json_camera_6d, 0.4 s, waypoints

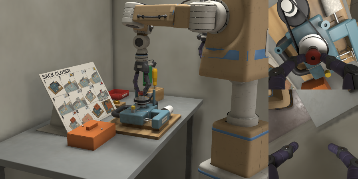R 424 -188 1952, -2 96 28, -56 -24 79, 58, tips 0 -38 146, 0 37 147. L 35 10 1575, 1 97 22, 64 17 -75, 24, tips 0 20 146, 0 -20 146. Base. Camera 512, 0 -97 -23
{"right": {"position": [0.424, -0.188, 1.952], "rotation": [-0.828, 0.142, -0.542, -0.560, -0.238, 0.794], "gripper": 0.058, "thumb": [0.000, -0.038, 0.146], "index": [0.000, 0.037, 0.147]}, "left": {"position": [0.035, 0.010, 1.575], "rotation": [0.765, -0.149, 0.626, 0.644, 0.168, -0.747], "gripper": 0.024, "thumb": [0.000, 0.020, 0.146], "index": [0.000, -0.020, 0.146]}, "base": [0.000, 0.000, 0.000]}

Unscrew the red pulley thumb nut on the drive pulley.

{"right": {"position": [0.424, -0.188, 1.952], "rotation": [-0.828, 0.142, -0.542, -0.560, -0.238, 0.794], "gripper": 0.058, "thumb": [0.000, -0.038, 0.146], "index": [0.000, 0.038, 0.147]}, "left": {"position": [0.034, 0.010, 1.575], "rotation": [0.761, -0.150, 0.631, 0.649, 0.167, -0.743], "gripper": 0.034, "thumb": [0.000, 0.026, 0.146], "index": [0.000, -0.025, 0.146]}, "base": [0.000, 0.000, 0.000]}
